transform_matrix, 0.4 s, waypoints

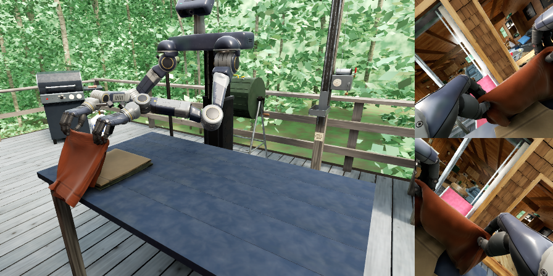R 689 -178 977, 49 15 -86, 82 26 51, 0, tips 20 45 122, 16 63 126, 4 58 125, -13 53 122, -27 55 110. L 663 15 977, 52 -7 -85, -86 -2 -52, 1, tips 16 -40 123, 21 -56 127, 3 -55 126, -12 -51 120, -28 -49 110. Base. Camera 1082 937 1302, -71 -62 -33, -65 76 -2
right matrix: -0.301 0.821 0.485 0.689 0.954 0.262 0.149 -0.178 -0.005 0.508 -0.862 0.977; gripper: 0.000; thumb: 0.020 0.045 0.122; index: 0.016 0.063 0.126; middle: 0.004 0.058 0.125; ring: -0.013 0.053 0.122; little: -0.027 0.055 0.110
left matrix: -0.019 -0.856 0.517 0.663 -0.998 -0.018 -0.066 0.015 0.066 -0.517 -0.853 0.977; gripper: 0.001; thumb: 0.016 -0.040 0.123; index: 0.021 -0.056 0.127; middle: 0.003 -0.055 0.126; ring: -0.012 -0.051 0.120; little: -0.028 -0.049 0.110
base: 0.000 0.000 0.000

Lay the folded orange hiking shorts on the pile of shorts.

right matrix: -0.293 0.820 0.492 0.597 0.956 0.256 0.143 -0.187 -0.008 0.512 -0.859 0.925; thumb: 0.020 0.072 0.106; index: 0.020 0.039 0.117; middle: 0.005 0.049 0.120
left matrix: -0.010 -0.860 0.510 0.570 -0.998 -0.023 -0.058 0.010 0.061 -0.509 -0.858 0.925; gripper: 0.000; thumb: 0.020 -0.074 0.105; index: 0.019 -0.032 0.115; middle: 0.004 -0.044 0.120
